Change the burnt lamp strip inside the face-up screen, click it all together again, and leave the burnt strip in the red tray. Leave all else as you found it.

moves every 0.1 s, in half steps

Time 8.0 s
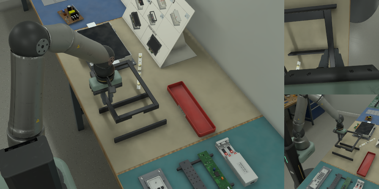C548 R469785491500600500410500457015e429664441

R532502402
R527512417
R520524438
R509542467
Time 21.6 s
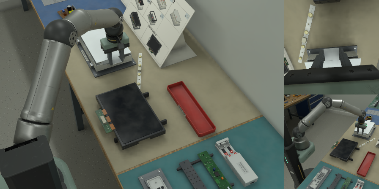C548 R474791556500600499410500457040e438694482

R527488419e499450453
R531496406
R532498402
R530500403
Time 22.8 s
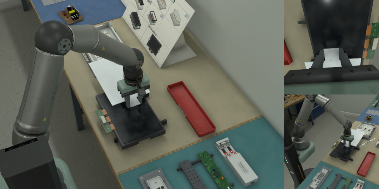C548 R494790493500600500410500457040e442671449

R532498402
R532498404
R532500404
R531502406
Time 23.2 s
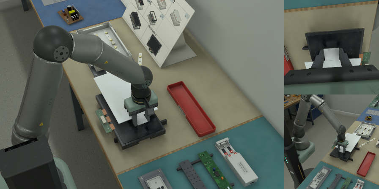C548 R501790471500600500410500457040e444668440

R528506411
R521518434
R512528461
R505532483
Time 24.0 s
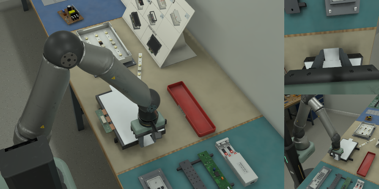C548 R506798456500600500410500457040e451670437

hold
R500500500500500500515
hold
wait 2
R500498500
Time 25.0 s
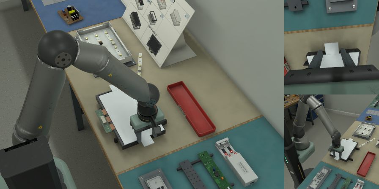C548 R505792459500600501410500457051e447668436

R468490586506500503500
R466498598508500503496
R463502604508500503500
R463500604508500503496
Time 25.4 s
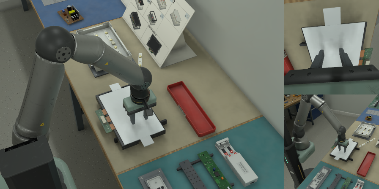C548 R497791480498600506410500457043e445669442

R462500601506500503500
R463500604508500503496
R463500604508500503500
R464500602508500503496
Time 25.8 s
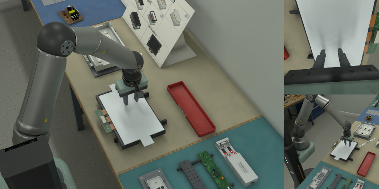C548 R489791503495599510410500457035e444672450

R464500602508500503500
R464500602508500503500
R463500604508500503500
R464500602508500503500
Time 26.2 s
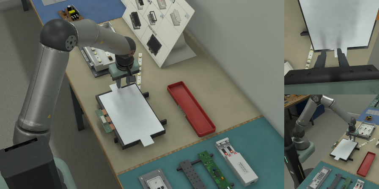C548 R481791526493599515410500457031e443677460

R464500602508500503500
R462500601508500503497
R463500604508500503500
R464500602508500503500
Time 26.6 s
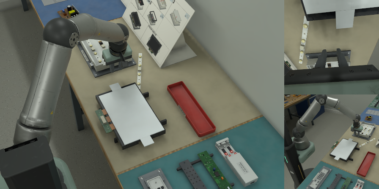C548 R473791548490597520410500457028e442684470

R464500602508500503500
R464500602508500503500
R464500602510500504500
R464500602508500503500
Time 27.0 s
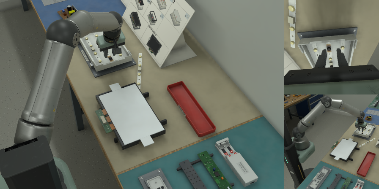C548 R465791571487596526410500457028e441694481

R466500600508500503500
R467500594508500503500
R472500573506500501500
R482500550504500501500
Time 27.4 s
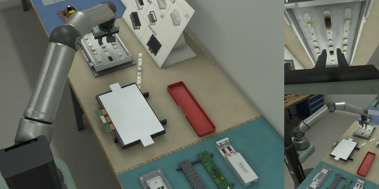C548 R457791591486594529410500457028e439707491

R492500527504500501500
hold
hold
hold
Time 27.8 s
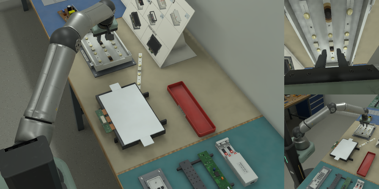C548 R456791594485594531410500457028e439710493

hold
hold
R500522500
R500544500
R500550500
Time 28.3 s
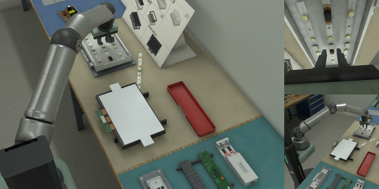C548 R456796594485594531410500457028e439712494

R500536500
R500520502
hold
R500498500
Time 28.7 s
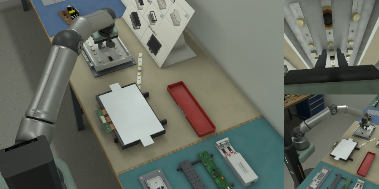C548 R456801594485594531410500457028e440714495

R500498500500500500473
R500500500
hold
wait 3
R500490500
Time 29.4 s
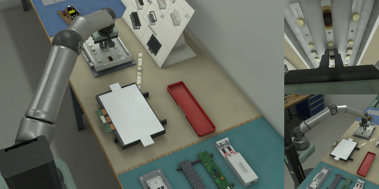C548 R456801594485594531410500457013e440714495

R500480500
R500468500
R500454500
R500468498
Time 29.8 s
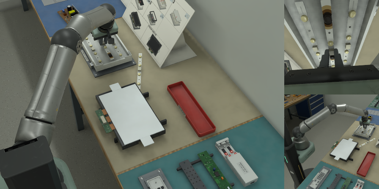C548 R456795594486594531410500457013e439712494

R500470500
R500478500
hold
hold
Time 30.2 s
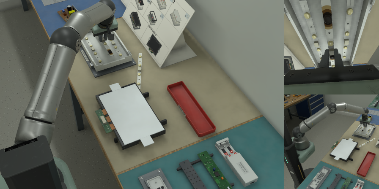C548 R456791594485594531410500457013e439710493

hold
hold
R490490484
R479480466e479450476
R464480446
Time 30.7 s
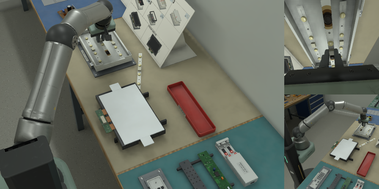C548 R453788589485594531410500457013e437705490

R452492430
R446498421
R444500418
R446502417
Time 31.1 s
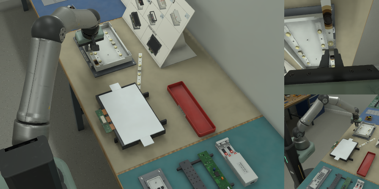C548 R441788572486594532410501457013e431689479

R448502419
R454510432
R464522448
R480538471
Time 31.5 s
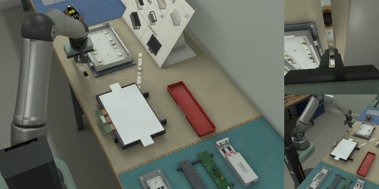C548 R432791558486594531410500457013e427680470

R493550491
R500558500
R502558500
R502548500
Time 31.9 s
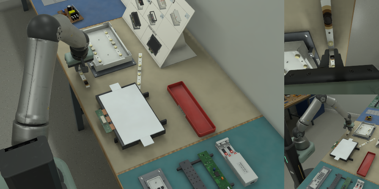C548 R432804558485594531410500457013e430684475

R500534500
R500518500
R500506500
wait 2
R500502500500500500516
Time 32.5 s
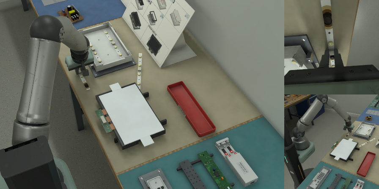C548 R432807558485594531410500457013e431687477

hold
hold
hold
R500490500
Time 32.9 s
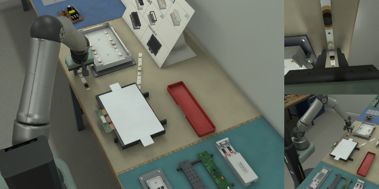C548 R432807558485594531410500457029e431687477

R500470500
R500456500
R500452500
R502452500
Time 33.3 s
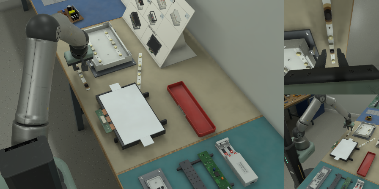C548 R432799558485594531410500457029e429683473

R506454501
R526464502500506500500
R556476505500512500500
R580488505500516500500
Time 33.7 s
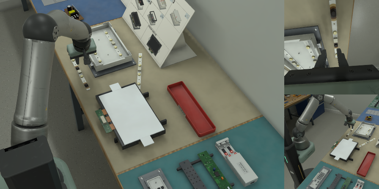C548 R438791558487594532408500461029e429680470

R594496505500520500500
R600500506500520500500
R604500506500520500500
R604500506500522500500
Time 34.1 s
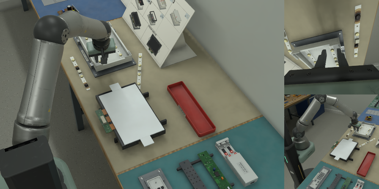C548 R460790559492594533403500475029e436683472

R602500506500522500500
R602500506500522500500
R604500506500520500500
R598506506500520500500
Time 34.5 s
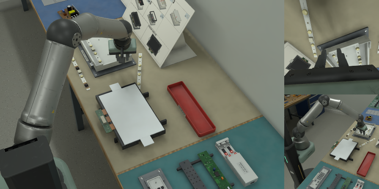C548 R483790561497594534400500492029e444688474

R592516505500520500500e529536521
R568524503500514500500
R538532504500508498500
R516528501
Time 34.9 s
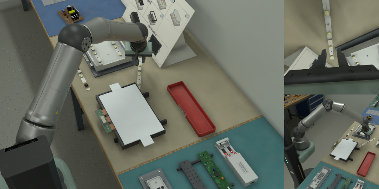C548 R498795562501594534400500502029e450696478

hold
R500502500
hold
hold
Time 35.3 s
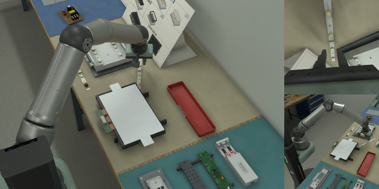C548 R499797562501594534400500503029e451696479

R498524500
R498546500
R500548500
R500534500
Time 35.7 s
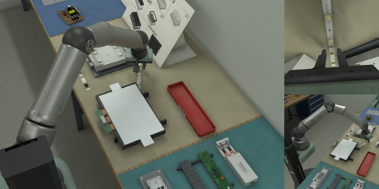C548 R498804561501594534400500503029e452700481

R500520500
hold
hold
R500500500500500500472
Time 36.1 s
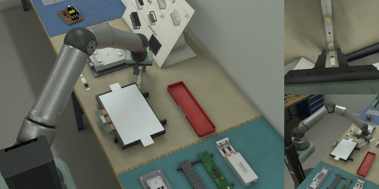C548 R498807561501594534400500503029e453701481

hold
hold
hold
hold
hold
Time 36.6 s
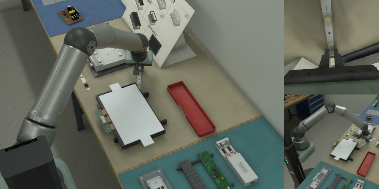C548 R498807561501594534400500503013e453701481

R500480500
R500458500
R500446500
R500448502
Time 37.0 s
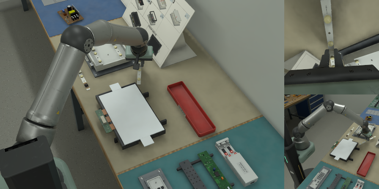C548 R498798561501594534400500503013e451697479

R498450502
R493452505500498500500
R475462520500492500500
R449476539500484500500
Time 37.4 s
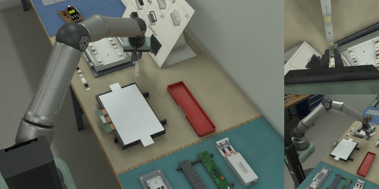C548 R494789565500594534400500499013e448694478

R430488556500478500500
R419496564500474500500
R412502567500472500500
R412502567502472500500
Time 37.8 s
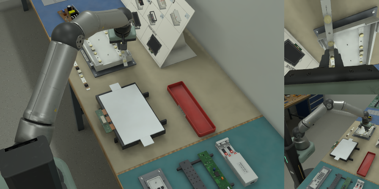C548 R476788579493594533402500479013e444698483

R415500565502472500500
R417502566500474500500
R426516557500476500500
R440532545502480500500
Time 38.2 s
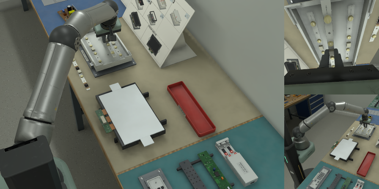C548 R459790592487594531408500460013e439707491

R468540525502490502500
R488540510
R500524502500500500500
R500508500
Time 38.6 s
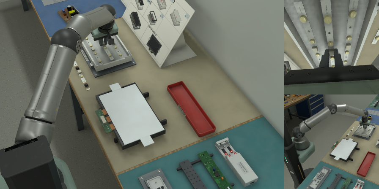C548 R456797594485594531409500457013e439713494

hold
hold
R500512498
R500522498
R502526500
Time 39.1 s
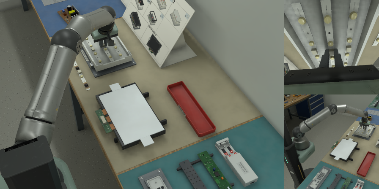C548 R456800594485594531409500458013e439713495

R500524502
R500524502
R497532504
R497534504
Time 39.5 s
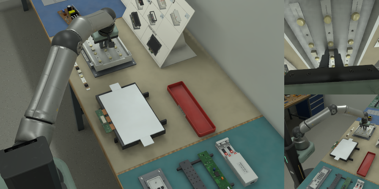C548 R456801594485594532409500457013e439715495

hold
hold
R500524502
R500514500
R500506500
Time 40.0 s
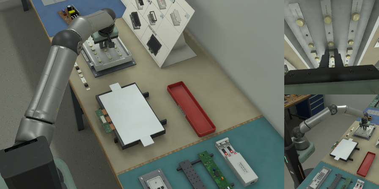C548 R456801594485594532409500458013e439714495

R500498500
hold
R500496498
hold
hold
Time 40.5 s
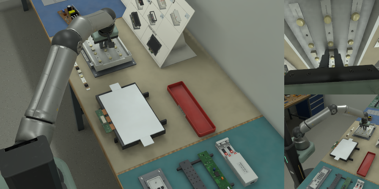C548 R456801594485594531409500458013e439714495

R500496498498500500516
hold
R500498500500500500500
hold
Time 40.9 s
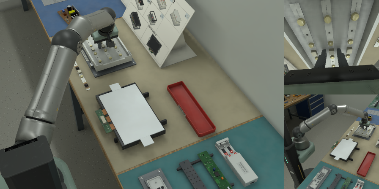C548 R456801594485594531409500458029e439714495

R500490500
R500470500
R503458494
R506458485498500500500
